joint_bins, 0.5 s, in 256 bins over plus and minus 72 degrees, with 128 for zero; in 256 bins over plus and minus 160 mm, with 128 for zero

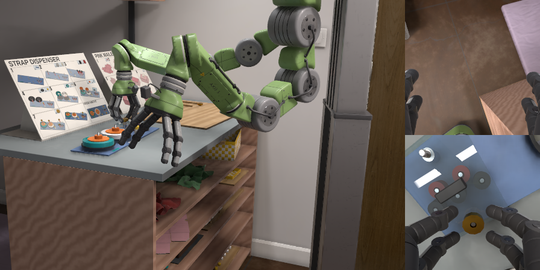R joints -2 51 7 47 131 132 86, 679 -175 50, 0 0 -100, 68 74 0, 33, tips 19 -25 147, 18 24 147, -18 25 147, -18 -25 147. L joints 45 -10 64 78 130 136 -130, 425 542 133, 30 30 -91, 82 -57 8, 126, tips 18 74 147, 18 -74 147, -18 -74 147, -18 74 147. Torso joints 676. Base. Camera 182 1621 449, 10 -96 -24, -99 -11 3

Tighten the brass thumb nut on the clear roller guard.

130 136 122 121 133 120 130 67 128 128 128 128 128 128 128 128 128 128 128 128 128 128 128 128 128 128 128 255 128 128 128 128 128 128 128 128 128 128 128 128 128 128 128 128
